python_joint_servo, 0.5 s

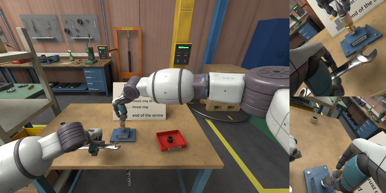R joints 122 12 -103 87 80 -46 28, 745 235 160, 1 -1 -100, 59 81 0, 16, tips 22 33 153, 23 84 155, 9 54 92. L joints 45 63 -30 132 31 -85 60, 592 328 52, 1 6 -100, -98 -20 -2, 6, tips 25 -39 132, 26 -77 135, 9 -55 79. Torso joints 464. Base. Camera 214 14 591, 88 13 -47, 14 -99 0
right.servo_j([2.131, 0.209, -1.793, 1.525, 1.401, -0.797, 0.497])
right.gripper.move(0.016)
right.move_thumb(0.022, 0.033, 0.153)
right.move_index(0.023, 0.084, 0.155)
right.move_middle(0.009, 0.054, 0.092)
left.servo_j([0.779, 1.103, -0.518, 2.306, 0.544, -1.483, 1.047])
left.gripper.move(0.006)
left.move_thumb(0.025, -0.039, 0.132)
left.move_index(0.026, -0.077, 0.135)
left.move_middle(0.009, -0.055, 0.079)
torso.move(0.464)
base.move(0.000, 0.000, 0.000)

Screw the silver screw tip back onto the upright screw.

right.servo_j([1.980, 0.182, -1.585, 1.296, 1.885, -0.973, -0.560])
left.servo_j([0.782, 1.104, -0.515, 2.309, 0.547, -1.486, 1.047])
left.gripper.move(0.000)
left.move_thumb(0.026, -0.049, 0.128)
left.move_index(0.028, -0.067, 0.130)
torso.move(0.463)
